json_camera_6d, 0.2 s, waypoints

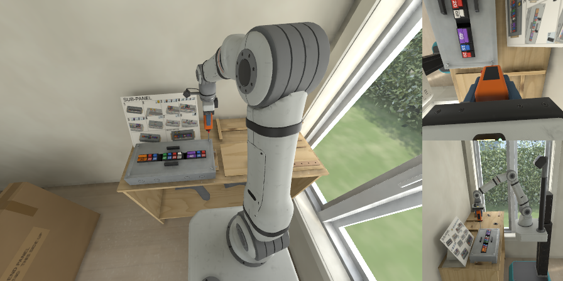R -15 -103 695, 0 66 76, -11 -75 65, 42. Base. Head -5 49. Camera 694, 0 -66 -75
{"arm": {"position": [-0.015, -0.103, 0.695], "rotation": [-0.994, 0.083, -0.066, -0.106, -0.751, 0.652], "gripper": 0.042}, "base": [0.000, 0.000, 0.000], "head": [-0.086, 0.856]}

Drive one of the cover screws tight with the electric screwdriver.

{"arm": {"position": [-0.015, -0.097, 0.704], "rotation": [-0.994, 0.078, -0.072, -0.107, -0.748, 0.656], "gripper": 0.030}, "base": [-0.001, 0.000, 0.000], "head": [-0.075, 0.857]}
